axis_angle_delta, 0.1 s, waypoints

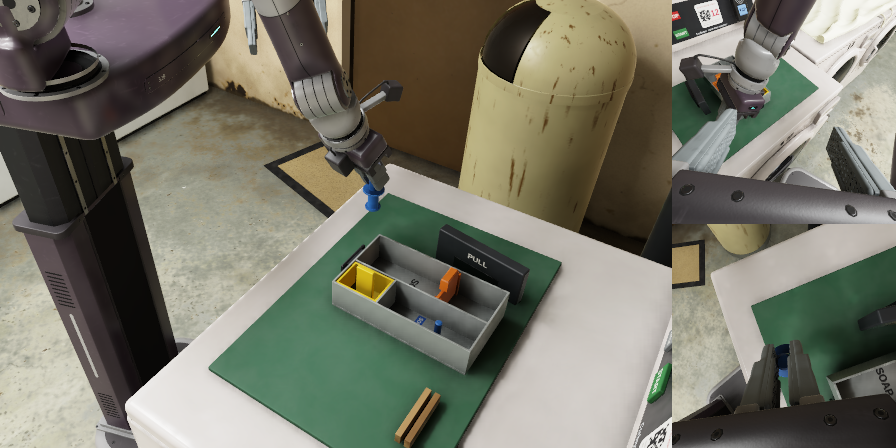R 426 21 122, 26 44 -86, 86 -51 0, 14. L 275 61 315, 32 -75 -58, -93 -37 -4, 94. Camera 577 -749 680, -21 74 -64, 96 27 0

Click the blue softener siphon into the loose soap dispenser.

right position: -0.1 0.0 2.7; rotation: -0.83 -0.17 -0.53 0.5; gripper: 0.0
left position: 0.0 -0.1 0.0; rotation: 0.67 -0.68 0.31 0.1
